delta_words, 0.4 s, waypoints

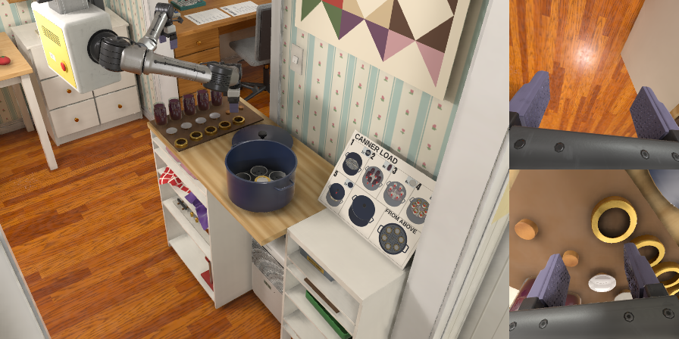R -96 1165 1970, 0 100 -1, 0 -1 -100, 64. L -452 1059 2428, 0 100 0, 66 0 -76, 94. Base. Camera 2083, 0 62 79, 100 0 0

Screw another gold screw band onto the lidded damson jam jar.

R right 20 down 25 near 30 ccw 14 L right 0 B500500500
